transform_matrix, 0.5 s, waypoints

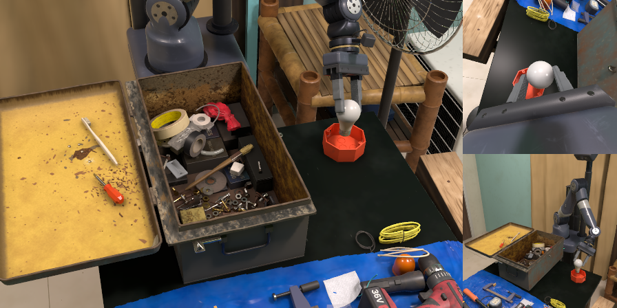R 410 331 128, 69 -12 -71, 32 -83 45, 53. Camera 1431 -206 1063, -70 18 -69, 25 97 0
matrix: 0.648 0.323 0.690 0.410 0.541 -0.833 -0.119 0.331 0.536 0.450 -0.714 0.128; gripper: 0.053

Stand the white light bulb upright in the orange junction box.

matrix: 0.647 0.322 0.691 0.407 0.541 -0.832 -0.120 0.333 0.537 0.452 -0.713 0.118; gripper: 0.046
